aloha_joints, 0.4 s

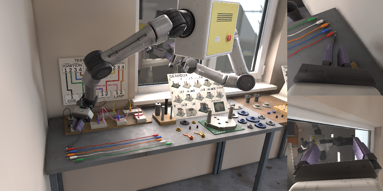R joints -33 6 -35 139 34 18 6, 283 -64 1185, 86 20 48, -52 38 76, 94. L joints 44 55 -94 73 43 -90 -25, 355 570 835, -33 72 -61, 91 42 0, 17. Torso joints 501. Base. Camera -616 1082 1411, 65 -67 -35, -71 -70 3
[0.769, 0.951, -1.643, 1.282, 0.745, -1.566, -0.431, 0.18, -0.579, 0.101, -0.607, 2.428, 0.597, 0.309, 0.099, 1.00, 0.501, 0.000, 0.000, 0.000]

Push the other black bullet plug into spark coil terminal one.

[0.746, 0.898, -1.673, 1.213, 0.693, -1.573, -0.421, 0.18, -0.579, 0.103, -0.607, 2.429, 0.597, 0.309, 0.099, 1.00, 0.501, 0.000, 0.000, 0.000]
